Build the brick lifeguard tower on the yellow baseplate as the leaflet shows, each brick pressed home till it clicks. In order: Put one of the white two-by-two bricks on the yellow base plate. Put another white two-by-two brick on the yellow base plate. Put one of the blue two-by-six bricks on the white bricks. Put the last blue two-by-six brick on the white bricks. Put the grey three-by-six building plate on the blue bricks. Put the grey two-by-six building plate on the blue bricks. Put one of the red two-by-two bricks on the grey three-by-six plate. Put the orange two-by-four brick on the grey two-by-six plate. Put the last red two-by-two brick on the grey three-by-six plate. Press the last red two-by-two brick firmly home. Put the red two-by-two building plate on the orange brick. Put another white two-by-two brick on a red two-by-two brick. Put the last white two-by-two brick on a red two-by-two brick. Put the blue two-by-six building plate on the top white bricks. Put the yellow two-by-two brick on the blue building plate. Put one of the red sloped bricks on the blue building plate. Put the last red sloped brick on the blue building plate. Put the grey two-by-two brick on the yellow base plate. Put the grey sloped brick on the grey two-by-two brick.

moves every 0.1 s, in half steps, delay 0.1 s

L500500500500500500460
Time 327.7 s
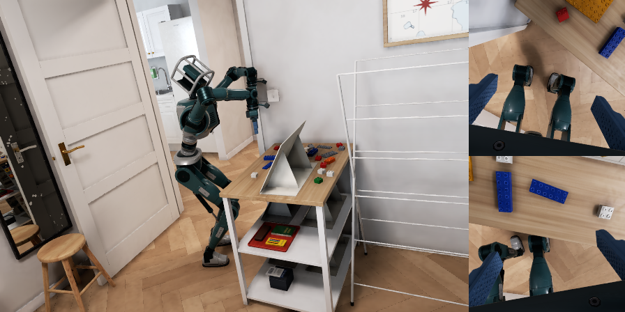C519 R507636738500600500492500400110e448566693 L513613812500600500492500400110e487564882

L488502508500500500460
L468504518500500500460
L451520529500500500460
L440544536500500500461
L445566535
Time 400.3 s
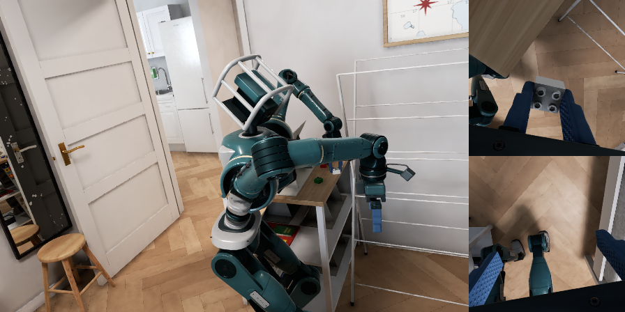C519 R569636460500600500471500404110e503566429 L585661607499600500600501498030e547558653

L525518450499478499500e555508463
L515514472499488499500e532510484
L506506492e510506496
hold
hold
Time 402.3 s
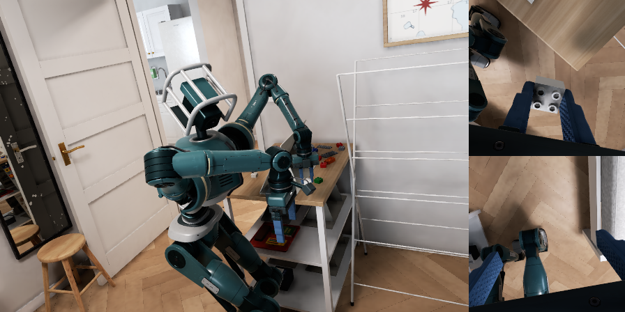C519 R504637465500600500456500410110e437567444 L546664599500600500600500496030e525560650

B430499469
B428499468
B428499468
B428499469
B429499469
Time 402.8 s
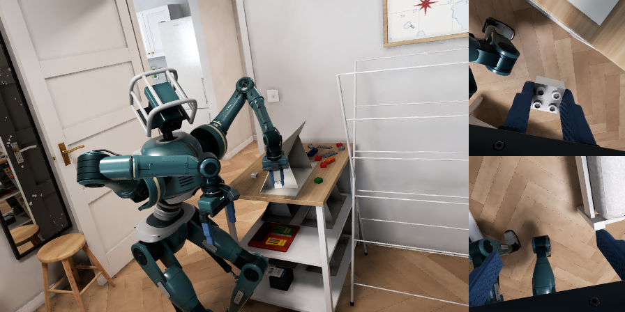C519 R456636475500600500446500416110e388567462 L514664603500600499599500484030e500559656

B429499469
B431499470
B433499471
B437499472
B440499473
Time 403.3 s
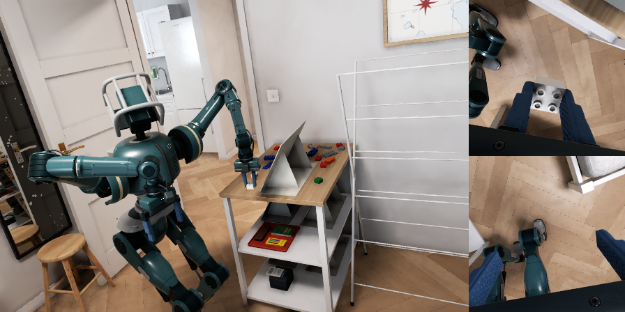C519 R412636491500600500436500423110e342567486 L484664611500600499596500473030e475559666

B443499475
B447499477
B452499479
B458499482
B464498484
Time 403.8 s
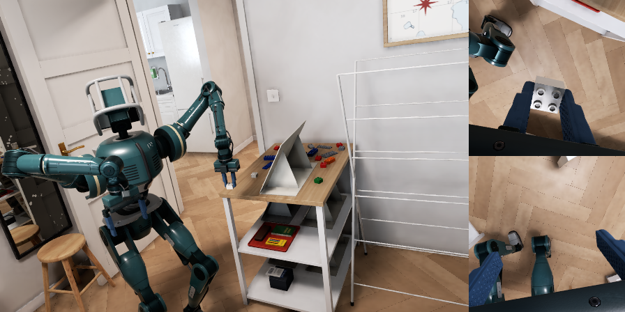C519 R379636507500600500430500429110e308567509 L461664620500600499594500465030e457559675

B469499486
B475499489
B481499492
B488499495
B494500497
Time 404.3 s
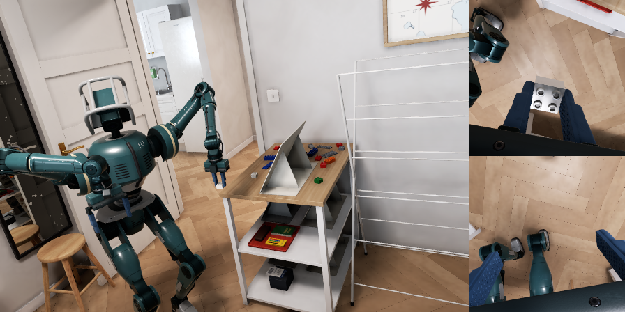C519 R363636515500600500427500432110e290567522 L450664625500600499592500461030e448559681

B498501499
B499504500
B499507500
B497510500
B496513500
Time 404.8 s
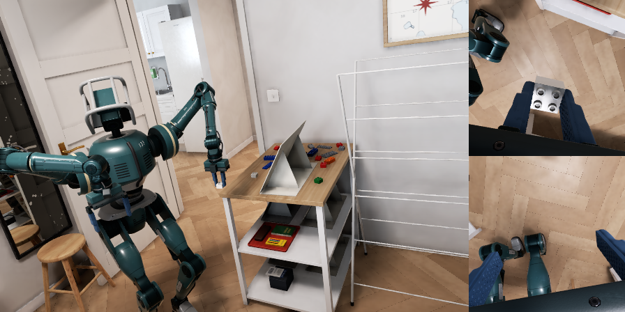C519 R363637517500600501426500432110e290567524 L451664627500600499592500460030e448559683

B495517500
B494520500
B493522500
B492525500
B492527500
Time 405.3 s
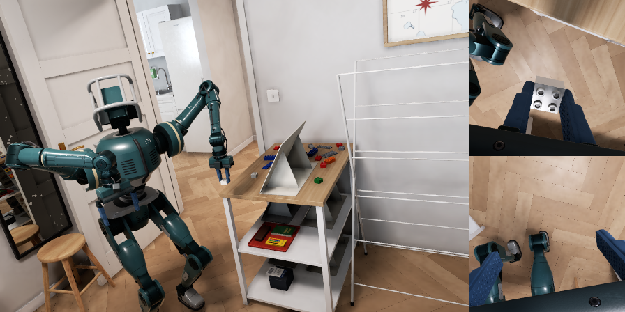C519 R369636527500600501426500432110e295567533 L457664636500600499592500460030e453560691

B492529500
B491532500
B490534500
B490535500
B490536500
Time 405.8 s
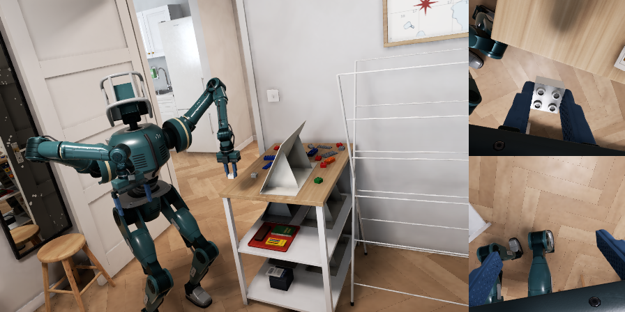C519 R378636542500600500426500432110e304567548 L466664652500600499592500460030e462560706

B489537500
B489538500
B489539500
B489539499
B489539499
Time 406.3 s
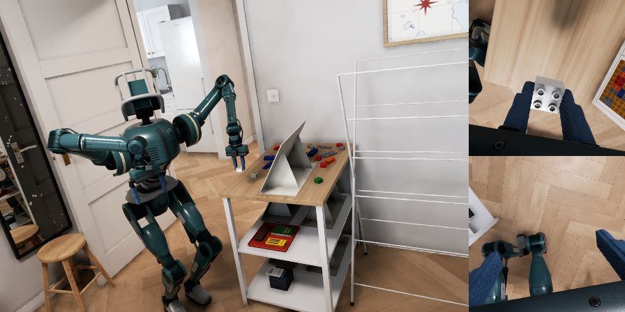C519 R389637561500600500426500432110e315567566 L477664670500600499592500460030e473560725

B489538500
B489538500
B489537500
B489535500
B490534500
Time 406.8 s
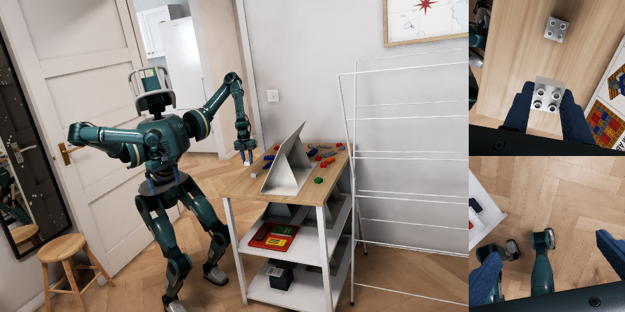C519 R400636579500600500426500432110e326567585 L488664689500600499592500460030e484560743

B491533500
B491531500
B492528500
B492526500
B493524500
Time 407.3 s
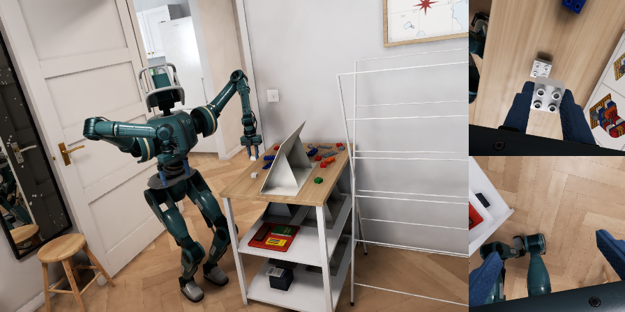C519 R409636595500600500426500432110e335567601 L497664704500600499592500460030e493560759

B494521500
B495518500
B496515500
B497512500
B497509500
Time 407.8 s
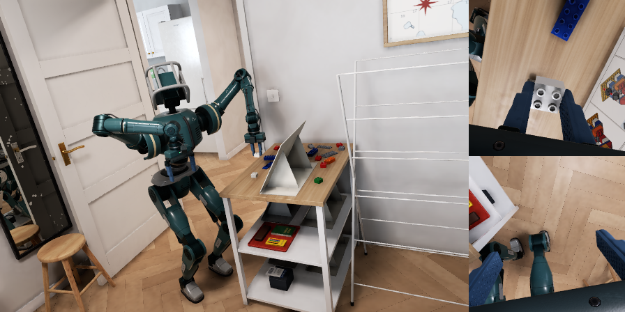C519 R415636604500600500426500432110e341567611 L503664713500600499592500460030e499560769

B498506500
hold
hold
hold
hold
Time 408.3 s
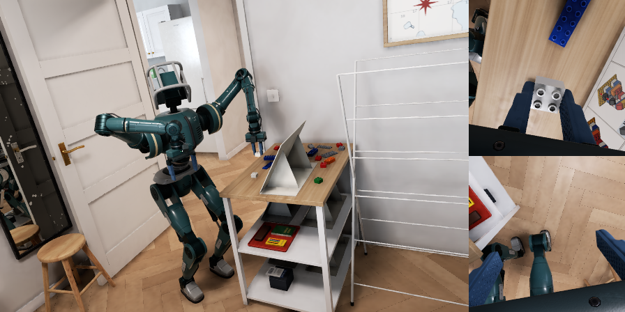C519 R416637605500600500426500432110e342567613 L504664715500600499592500460030e501560771

hold
L515492525
L528486551
L535492568
L544502577
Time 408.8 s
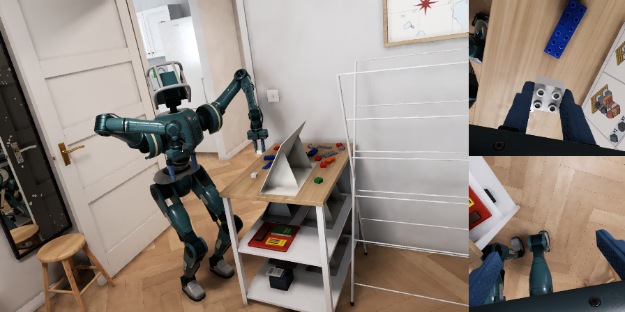C519 R416636606500600501426500432110e342567613 L508662722500600499592500460030e499561779

L548506578
L548510581e472508550
L548512581e473504539
L549514580e476506533
L549518580e482510528
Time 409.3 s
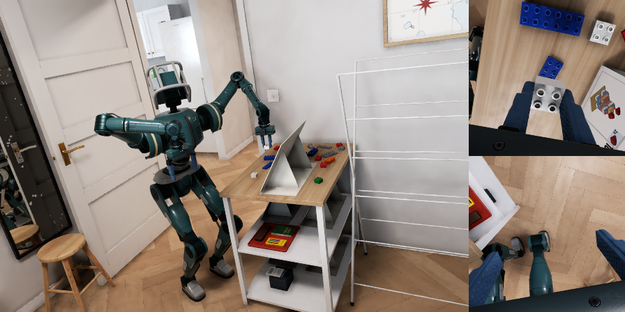C519 R416637606500600501426500432110e342566613 L521665743500600499592500460030e492565796

L551520579e488512522
L551522576e495514518
L551526576
L549530574
L547534571500498500500
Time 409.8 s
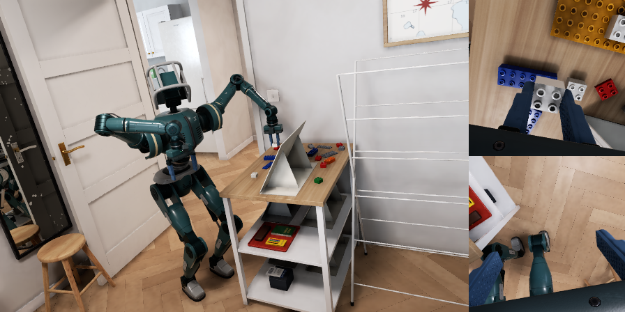C519 R416636605500600501426500432110e342566613 L535671764500600499592500460030e490569802

L540536561
L535536550
L527532538
L517526528
L509514516
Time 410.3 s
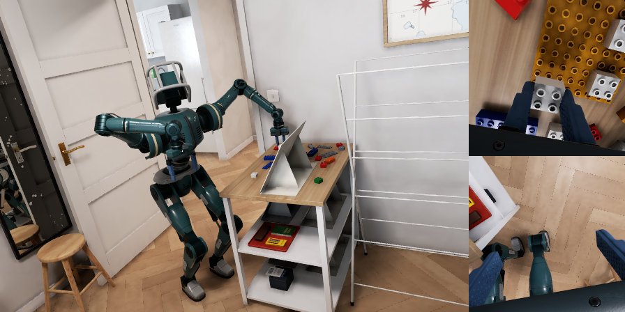C519 R416636606500600501426500432110e342567613 L545680778499600498592500461030e493578806

hold
L500500500
hold
L500502500
L510516502500502500500
L517530504
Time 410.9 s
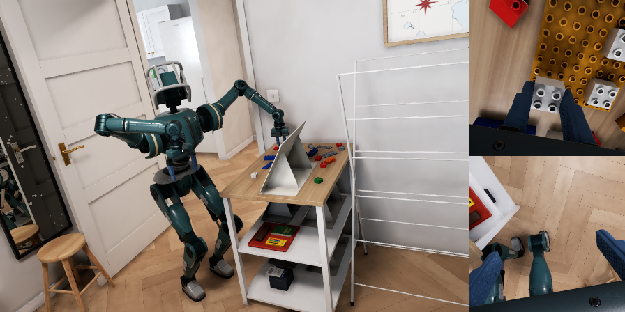C519 R416636606500600500426500432110e342566613 L546682779500600499592500461030e493579806

L511524500
hold
hold
hold
hold
L500504500
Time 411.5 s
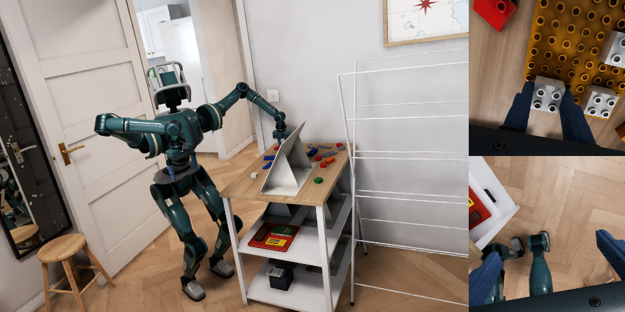C519 R416636606500600500426500432110e342566613 L548686780500600499592500460030e496584806

L500508500
L500508500
L501506501
L501506501
L500508500
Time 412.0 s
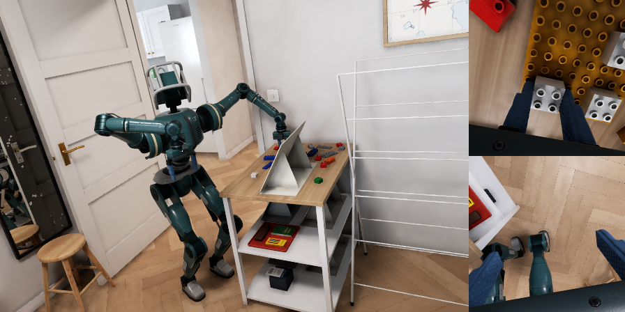C519 R416636606500600500426500432110e342566613 L548687780500600499592500460030e496585806

L500514500
L500520500
L500524500
L500524500
hold
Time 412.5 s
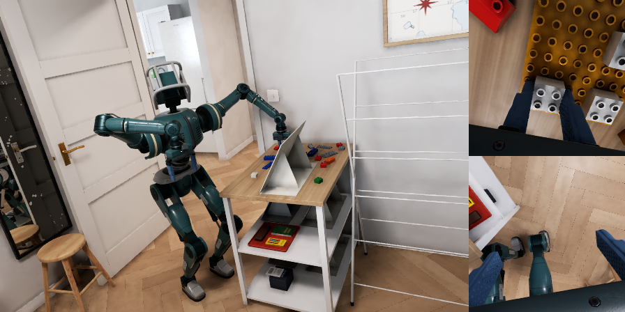C519 R415637605500600501426500432110e342566613 L548688780500600499592500460030e497586806

hold
L500514500
L500506500
L500504500
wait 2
L499504499500500500510
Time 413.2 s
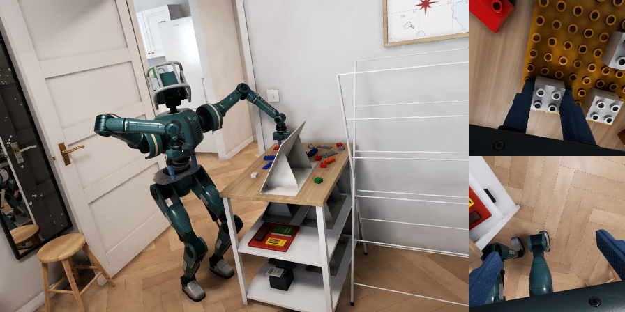C519 R416637605500600501426500432110e342567613 L548688780500600499592500460030e496585806

L500504500500500500509
hold
L500500500
L499496499
L500474497500504500500
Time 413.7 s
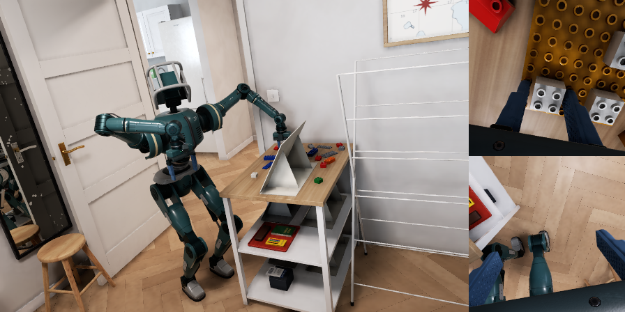C519 R416636606500600500426500432110e342566613 L548689780500600499592500460039e496586806

L504454496500510500513
L511458485497528500500
L515474472494548503500
L520486465496562504500
L521492464494570503500
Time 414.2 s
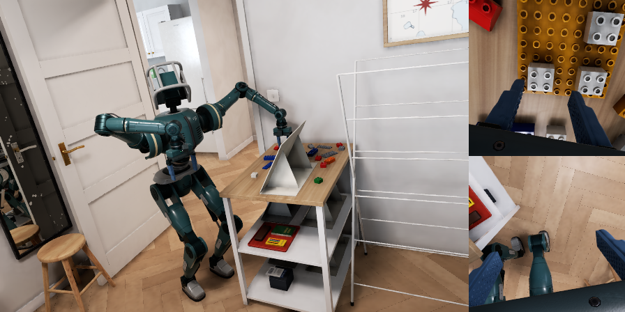C519 R416636606500600500426500432110e342566613 L550680776499600497581499442052e495584807

L518494467493572501500
L518494470493570501500
L518496472492570500500
L517498474492572500500
L515498472490572498500
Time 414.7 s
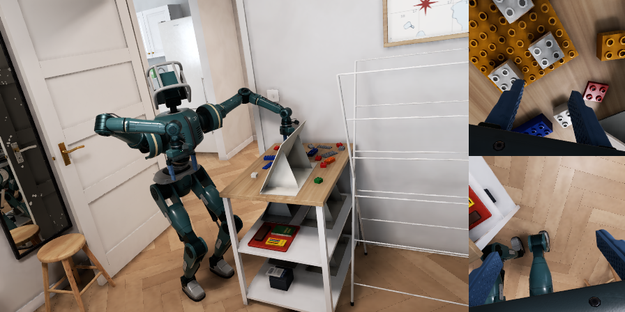C519 R416636606500600500426500432110e342566613 L555678767495600493528495404052e498594807

L515498472490572498500
L515500475490572498500
L515500475489570497500
L515500475487570495500
L515500475489570494500
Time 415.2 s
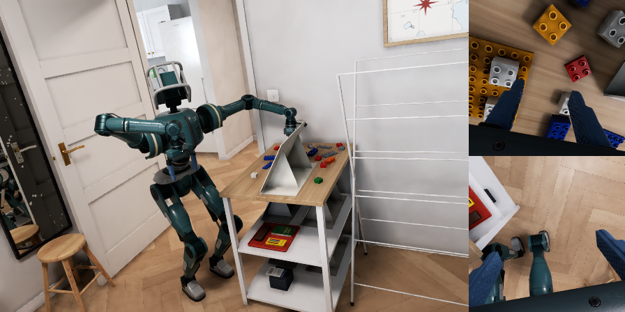C519 R416636606500600500426500432110e342566613 L559678760491599488461485409052e502605805

L517500474488570492500
L517500474486570494500
L517500474486570494500
L515502472486570491500
L515502472486570491500
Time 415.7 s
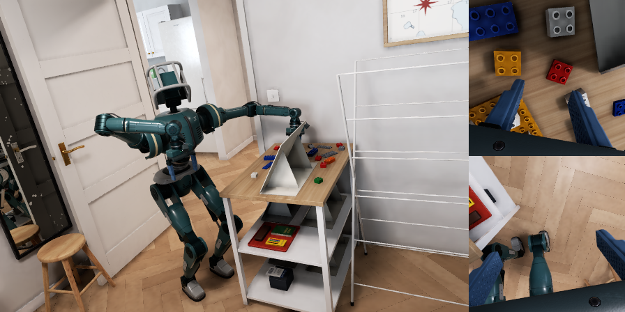C519 R416636606500600500426500432110e342566613 L563677753487598483413481455052e505617800

L518502472486570491500
L518504470483570491500
L520506468482570489500
L521506467484568488500
L521510464484566488500
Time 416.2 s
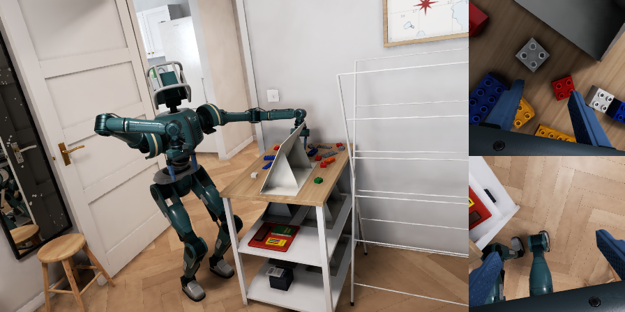C519 R416636606500600500426500432110e342566613 L568678745483596478403488522052e510627790

L520516465485558489500
L518518472489546491500
L509512486495526494500
hold
hold
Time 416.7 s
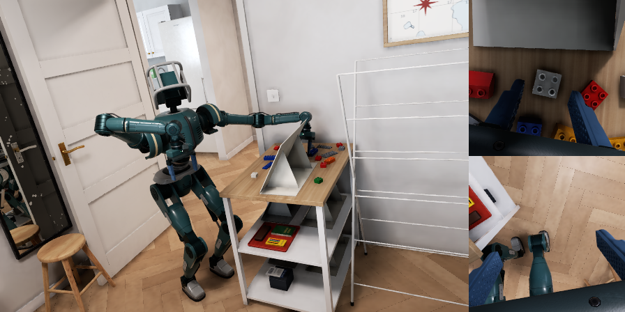C519 R416637605500600500426500432110e342566613 L572682737481595476423501564052e513631779

hold
L495512491
L491522487
L491528490499500499500
L497528497
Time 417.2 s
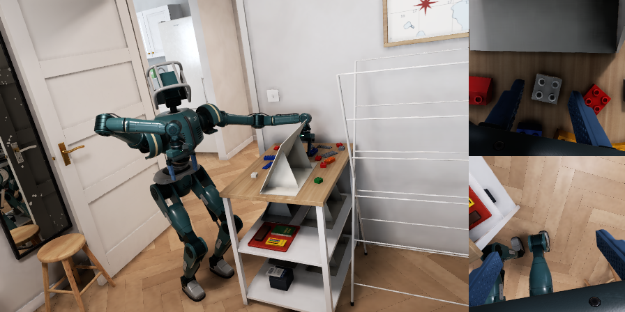C519 R416636606500600500426500432110e342566613 L571684736481595476423501564052e513632779

L500520500
L500510500500500500460
L500504500500500500460
L500502500500500500460
L500500500500500500461
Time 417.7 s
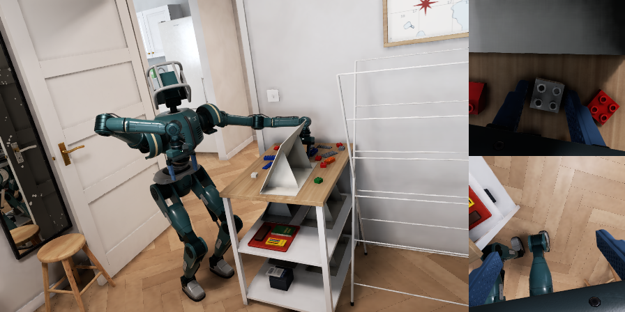C519 R416636606500600500426500432110e342566613 L571689735482595475423502564039e512634779

hold
hold
L500496503500498500500
L497476508503490500500
L494454520506480500500
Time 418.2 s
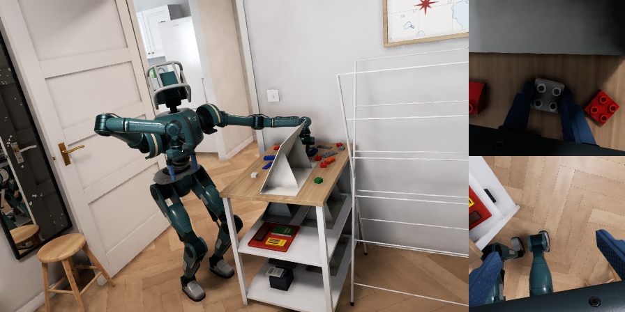C519 R416636606500600500426500432110e342566613 L571688736482595475423502563030e512634780

L488450546507464499500
L482460569510448499500
L477472575510438499500
L477480573509436498500
L479488566507434499500e467358550
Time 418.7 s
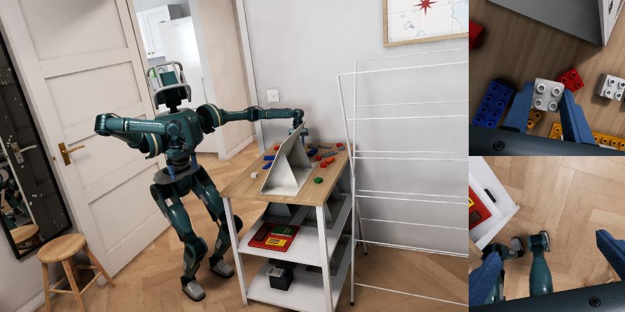C519 R416636606500600501426500432110e342567613 L567678749492597478404499529030e506621798

L480492564506432497500e469364526
L482496566503434497500
L482498569499434496500
L480502567499432496500
L480502567497432494500
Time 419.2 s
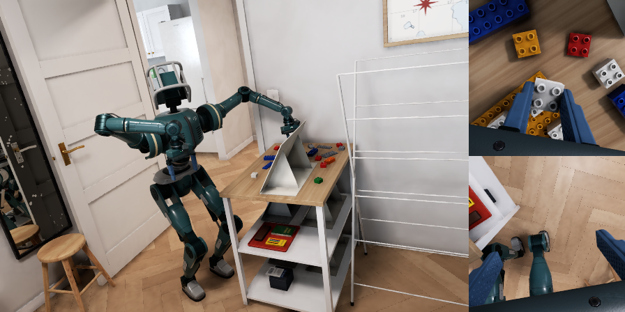C519 R416636605500600500426500432110e342567613 L562676767508598481406502467030e497588806

L480508570495434494500
L479512574493436493500
L480520573493442493500
L480526567493450495500
L485532546494464497500
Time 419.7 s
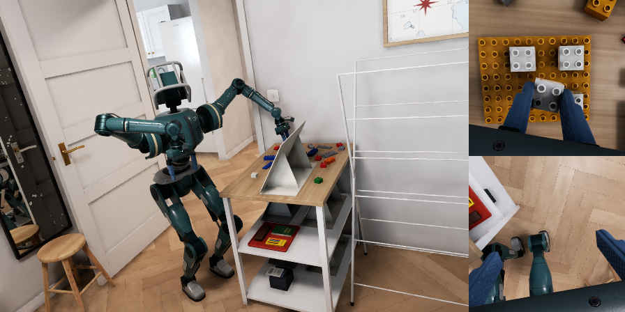C519 R416636606500600501426500432110e342567613 L557679787524596486443502418030e489576808

L490532528497478497500
L495520513499490499500
hold
hold
L500500500500500500500
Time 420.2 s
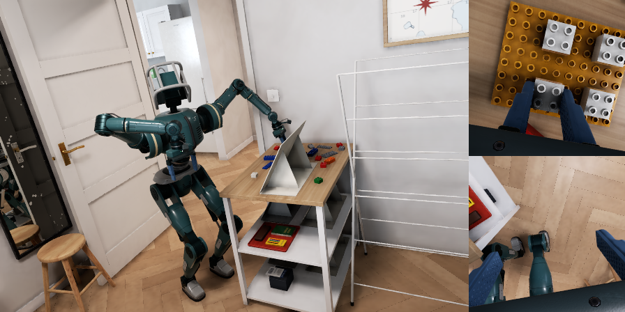C519 R416636606500600500426500432110e342567613 L555685794529595488460500408030e489577809

hold
L501504499
L503506500
L503506500
L500506500
L499508499
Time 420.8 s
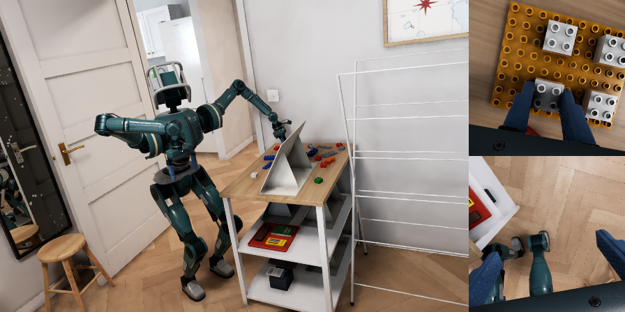C519 R416636606500600500426500432110e342567613 L555686794529595488460500408030e489578809

L500508500
L501514499
L501520499
L501522499500500503500
L501522499
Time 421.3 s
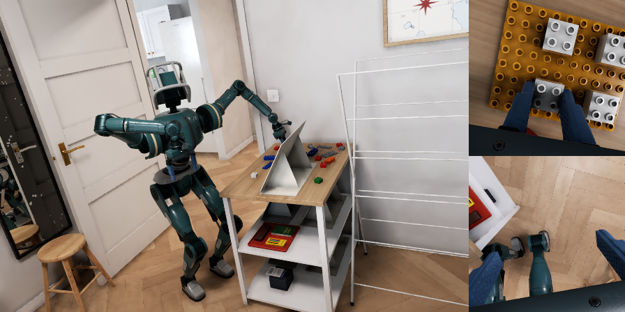C519 R415637605500600501426500432110e342566613 L555687794529595488460501408030e490579809

L501524499
L501522499
L500514500
L499506499499500501500
L499504499
hold
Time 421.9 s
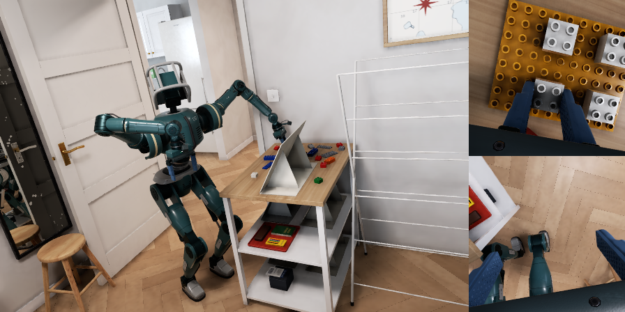C519 R416637605500600501426500432110e342567613 L555687794529595488460500408030e490579809

hold
L499504499500500500510
L499504499500500500509
hold
hold
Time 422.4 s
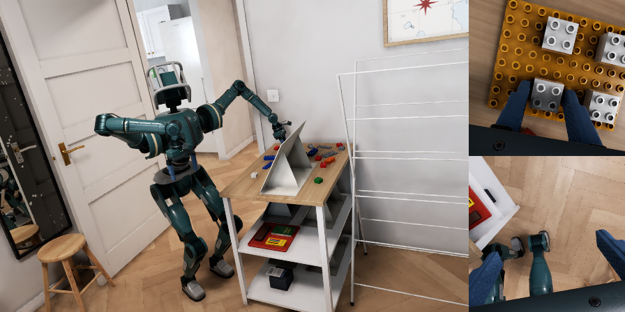C519 R416636606500600500426500432110e342567613 L555688794529595488460500408039e490579809

L501496501e503494494
L501478501
L500462500500500500504
L499460499
L500466500
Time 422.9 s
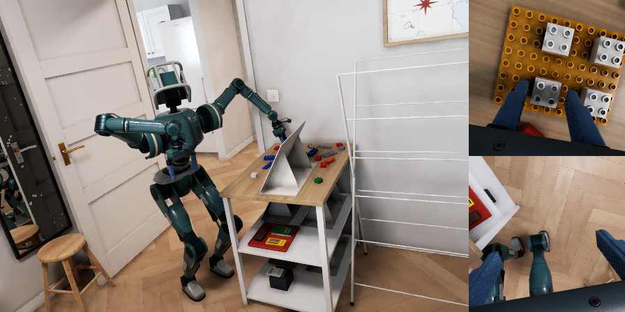C519 R416636606500600500426500432110e342566613 L555682794529595488460500408043e489576808

L503480500
hold
L500500500
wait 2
Le494506508
Le488516519
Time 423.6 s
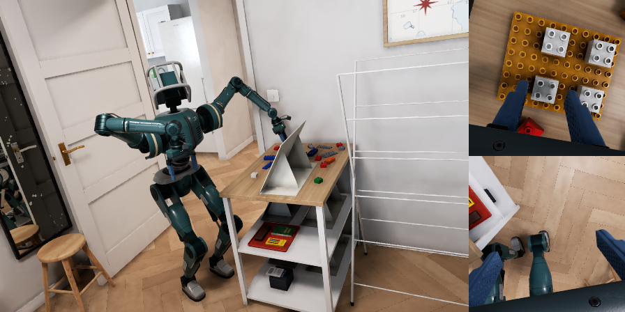C519 R416636606500600500426500432110e342566613 L555679794529595488460500408043e486574808

Le485522525
Le485526525
Le483526523
Le483528523
Le483530523
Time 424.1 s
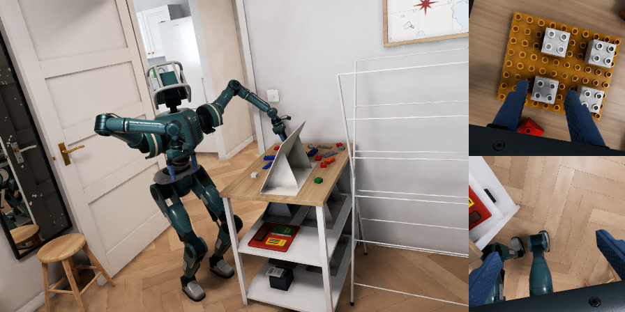C519 R416637606500600501426500432110e342567613 L555679794529595487460500408043e482579814

Le483534523
Le487528518
hold
hold
L516490482507516502500
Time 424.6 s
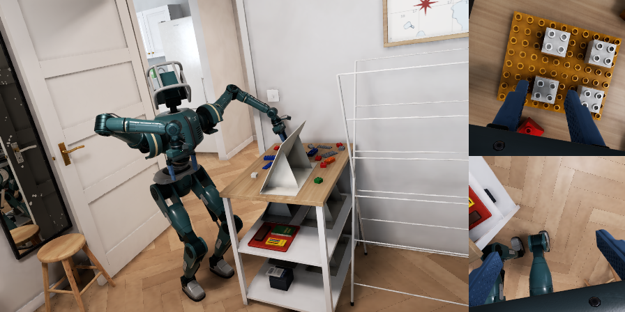C519 R416636606500600501426500432110e342567613 L555679794529595487460500408043e479586819

L534480463513534502500
L543482452517548504500
L547490448520560504500
L546496450520566504500
L543500452518568505500
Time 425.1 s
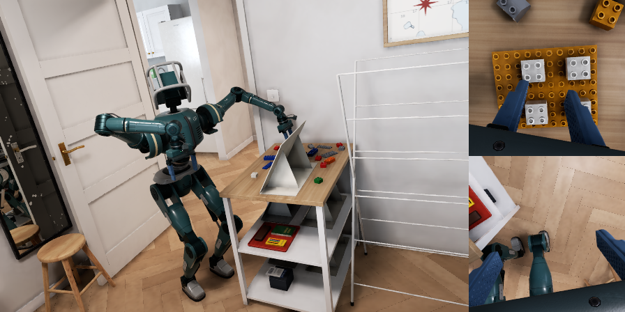C519 R416636606500600500426500432110e342566613 L563675785523597490431509428043e487592816

L540502452518568505500
L540502455515568505500
L539504456514570506500
L540506455514570506500
L542508454512570508500
